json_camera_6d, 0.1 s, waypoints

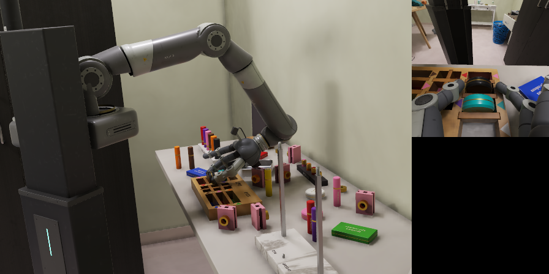R 29 126 1703, -83 56 -3, -18 -22 96, 65, tips 0 -45 176, 30 125 157, 0 43 178, -30 122 159. Base. Camera 593, -8 -97 -24
{"arm": {"position": [0.029, 0.126, 1.703], "rotation": [-0.529, -0.800, -0.283, -0.180, -0.220, 0.959], "gripper": 0.065, "thumb": [0.000, -0.045, 0.176], "index": [0.030, 0.125, 0.157], "middle": [0.000, 0.043, 0.178], "ring": [-0.030, 0.122, 0.159]}, "base": [0.000, 0.000, 0.000]}

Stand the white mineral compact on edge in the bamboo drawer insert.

{"arm": {"position": [0.028, 0.110, 1.698], "rotation": [-0.528, -0.801, -0.282, -0.171, -0.225, 0.959], "gripper": 0.066, "thumb": [0.000, -0.047, 0.176], "index": [0.030, 0.124, 0.157], "middle": [0.000, 0.045, 0.178], "ring": [-0.030, 0.124, 0.157]}, "base": [0.000, 0.000, 0.000]}
